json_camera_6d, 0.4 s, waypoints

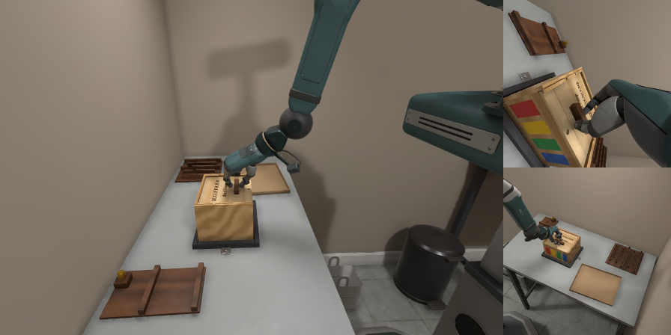R -43 44 662, -18 66 73, -97 0 -23, 8, tips 16 30 125, 15 62 126, 7 44 67. Base. Camera 1254, -1 -91 -42
{"arm": {"position": [-0.043, 0.044, 0.662], "rotation": [0.149, 0.755, -0.638, -0.973, -0.002, -0.230], "gripper": 0.008, "thumb": [0.016, 0.030, 0.125], "index": [0.015, 0.062, 0.126], "middle": [0.007, 0.044, 0.067]}, "base": [0.000, 0.000, 0.000]}

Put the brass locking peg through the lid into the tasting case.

{"arm": {"position": [-0.043, 0.043, 0.662], "rotation": [0.149, 0.755, -0.638, -0.973, -0.003, -0.231], "gripper": 0.013, "thumb": [0.015, 0.027, 0.125], "index": [0.015, 0.066, 0.126], "middle": [0.007, 0.042, 0.072]}, "base": [0.000, 0.000, 0.000]}
